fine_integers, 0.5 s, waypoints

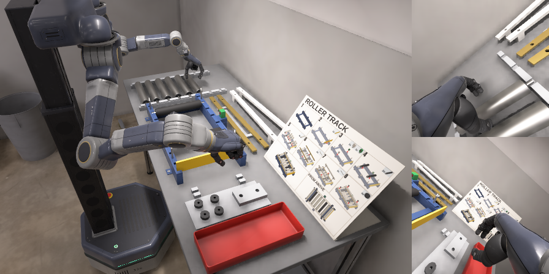R 362 -551 232, 25 5 -97, 95 17 25, 30, tips 15 24 124, 24 69 126, 6 69 125, -10 40 65, -21 39 59. L 548 323 74, -14 -1 -99, -99 -1 14, 62, tips 15 -8 125, 24 -85 125, 6 -85 125, -10 -40 66, -21 -39 59. Base. Camera 81 -1111 794, 28 74 -61, 93 -36 -1
36239,-55133,23195,18995,22811,2928,2992,1474,2432,12434,2414,6927,12563,591,6921,12527,-957,4033,6547,-2102,3913,5919,54761,32278,7359,21516,-21366,-1423,6158,1487,-843,12457,2361,-8515,12549,616,-8487,12542,-984,-3996,6579,-2098,-3916,5942,0,0,0

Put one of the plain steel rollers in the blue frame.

36231,-55154,23183,18963,22822,2911,2959,1476,2440,12434,2412,6932,12561,589,6926,12523,-964,4039,6507,-2101,3986,5838,54462,32309,5232,21575,-21419,-1495,5076,1494,-1381,12459,2360,-7879,12549,614,-7824,12546,-988,-4001,6564,-2069,-3914,5936,-7,-1,0
